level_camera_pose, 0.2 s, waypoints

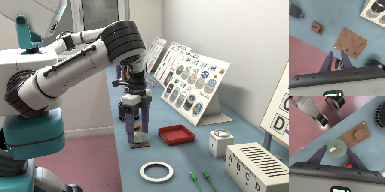R -31 431 852, 0 100 0, 53 0 85, 85. L -134 332 1366, 0 100 0, 73 0 -68, 34. Base. Camera 1243, -1 31 95, 100 2 0
R492608463500600500553500585085 L466583591500600500573500432034 B500500500

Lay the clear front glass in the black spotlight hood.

R492604463500600500553500585080
